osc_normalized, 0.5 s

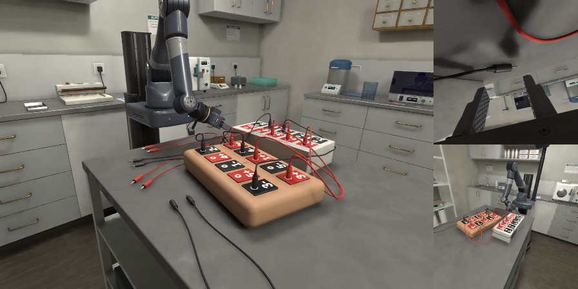R 457 81 891, 17 83 -53, -98 19 -1, 47. Base. Camera 1148 -602 1170, -70 63 -34, 66 75 2

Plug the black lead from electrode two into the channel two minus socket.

[0.025, 0.092, -0.164, 0.000, 0.000, 0.000, 0.15, 0.000, 0.000, 0.000]
